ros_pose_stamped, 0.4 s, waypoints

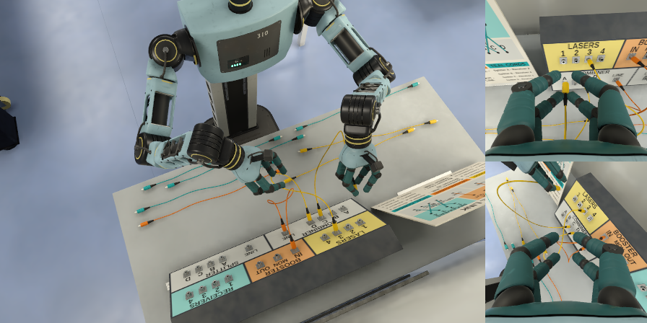R 525 -98 299, 35 61 -71, 87 -50 0, 19, tips 19 -18 131, 19 18 131, -19 18 131, -19 -18 131. L 608 101 245, 54 -5 -84, -7 -100 1, 14, tips 19 15 131, 19 -15 131, -19 -11 130, -19 9 130. Base. Camera 767 -259 1075, -37 12 -92, 37 93 -3
right_pose: {position: {x: 0.5255, y: -0.0983, z: 0.2987}, orientation: {x: -0.800, y: -0.462, z: -0.331, w: 0.190}}
right_gripper: {position: 0.0191}
right_thumb: {thumb_x: 0.0186, thumb_y: -0.0176, thumb_z: 0.1310}
right_index: {index_x: 0.0186, index_y: 0.0177, index_z: 0.1310}
right_middle: {middle_x: -0.0186, middle_y: 0.0176, middle_z: 0.1308}
right_ring: {ring_x: -0.0186, ring_y: -0.0177, ring_z: 0.1312}
left_pose: {position: {x: 0.6076, y: 0.1011, z: 0.2452}, orientation: {x: 0.958, y: -0.033, z: 0.285, w: 0.016}}
left_gripper: {position: 0.0139}
left_thumb: {thumb_x: 0.0186, thumb_y: 0.0152, thumb_z: 0.1311}
left_index: {index_x: 0.0186, index_y: -0.0148, index_z: 0.1312}
left_middle: {middle_x: -0.0186, middle_y: -0.0110, middle_z: 0.1300}
left_ring: {ring_x: -0.0186, ring_y: 0.0092, ring_z: 0.1298}
base: {forward: 0.0000, left: 0.0000, turn_left: 0.000}

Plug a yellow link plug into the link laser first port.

right_pose: {position: {x: 0.5253, y: -0.0985, z: 0.2987}, orientation: {x: -0.800, y: -0.462, z: -0.331, w: 0.191}}
right_gripper: {position: 0.0189}
right_thumb: {thumb_x: 0.0186, thumb_y: -0.0172, thumb_z: 0.1309}
right_middle: {middle_x: -0.0186, middle_y: 0.0173, middle_z: 0.1301}
right_ring: {ring_x: -0.0186, ring_y: -0.0173, ring_z: 0.1304}
left_pose: {position: {x: 0.6463, y: 0.1013, z: 0.1968}, orientation: {x: 0.970, y: 0.003, z: 0.241, w: -0.002}}
left_gripper: {position: 0.0141}
left_thumb: {thumb_x: 0.0186, thumb_y: 0.0153, thumb_z: 0.1311}
left_index: {index_x: 0.0186, index_y: -0.0151, index_z: 0.1313}
left_middle: {middle_x: -0.0226, middle_y: -0.0052, middle_z: 0.1279}
left_ring: {ring_x: -0.0206, ring_y: 0.0039, ring_z: 0.1277}
base: {forward: 0.0000, left: -0.0001, turn_left: 0.000}
